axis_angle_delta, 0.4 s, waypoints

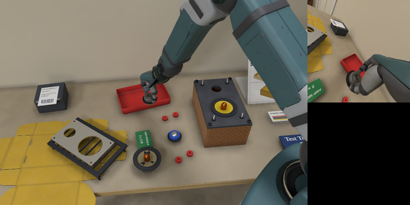R 638 -154 150, -1 0 -100, 96 -28 -1, 22, tips 15 22 124, 15 74 126, 6 45 63. Base. Camera 110 386 839, 49 -53 -69, -75 -66 -3

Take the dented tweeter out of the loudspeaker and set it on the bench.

position: 0.2 0.4 -9.0; rotation: 0.71 -0.68 0.18 0.5; gripper: 0.8; thumb: 0.1 1.9 -0.4; index: 0.3 -2.1 -0.5; middle: 0.0 0.0 0.0
base: 0.0 0.0 0.0
